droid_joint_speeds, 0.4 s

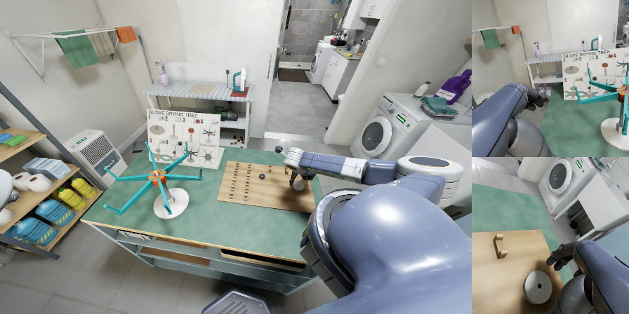R joints 86 83 -115 95 42 -77 112, 368 -542 928, -1 0 -100, 5 -100 0, 72, tips 15 3 124, 24 90 126, 6 90 125, -10 40 66, -21 39 59. L joints 5 106 108 83 -56 -112 -86, 515 349 1169, 15 -58 -80, -92 21 -32, 96, tips 15 12 123, 21 -106 124, 4 -106 125, -13 -107 122, -28 -104 102. Torso joints 665. Base. Camera 105 -42 1531, 63 -36 -69, -50 -87 0

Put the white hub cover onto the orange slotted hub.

[0.01, -0.08, -0.09, -0.15, -0.06, 0.13, 0.06, 0.25, 0.000, 0.000, 0.000, 0.000, 0.000, 0.000, 0.000, 0.000, 0.000, 0.000, 0.000, 0.000, 0.000, 0.000, 0.000, 0.00, 0.02, -0.01, 0.00, -0.01, 0.00, 0.01, 0.00, 0.000, 0.000, 0.000, 0.000, 0.000, 0.000, 0.000, 0.000, 0.000, 0.000, 0.000, 0.000, 0.000, 0.000, 0.000, -0.008, 0.000, 0.000, 0.000]
